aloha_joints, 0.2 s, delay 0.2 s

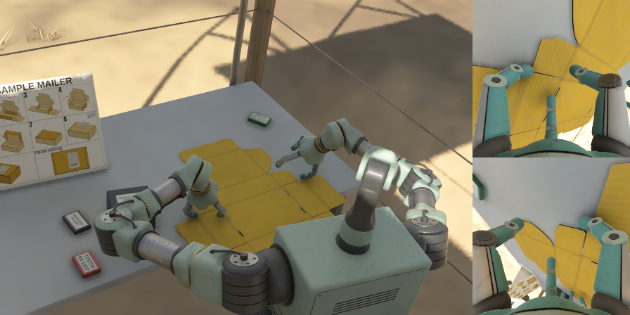R joints 65 40 -62 79 -135 73 36, 682 -243 45, 50 26 -82, -82 43 -37, 96, tips 0 -56 146, 49 27 147, -48 28 147. L joints 69 35 -77 102 -138 80 20, 563 89 30, 32 -34 -88, 85 -31 43, 66, tips 0 41 147, 35 -21 146, -36 -20 147. Torso joints 306. Base. Camera -678 631 1291, 71 -35 -62, -35 -93 12
[1.212, 0.619, -1.338, 1.782, -2.408, 1.404, 0.347, 0.47, 0.000, 0.041, 0.147, 0.035, -0.021, 0.146, -0.036, -0.020, 0.147, 1.137, 0.704, -1.089, 1.386, -2.354, 1.281, 0.629, 0.67, 0.000, -0.056, 0.146, 0.049, 0.027, 0.147, -0.048, 0.028, 0.147, 0.306, 0.000, 0.000, 0.000]

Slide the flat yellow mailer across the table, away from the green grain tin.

[1.253, 0.625, -1.330, 1.801, -2.387, 1.440, 0.344, 0.51, 0.000, 0.043, 0.147, 0.041, -0.022, 0.147, -0.038, -0.021, 0.147, 1.173, 0.718, -1.092, 1.420, -2.353, 1.325, 0.636, 0.67, 0.000, -0.054, 0.146, 0.050, 0.027, 0.147, -0.046, 0.027, 0.147, 0.306, 0.000, 0.000, 0.000]
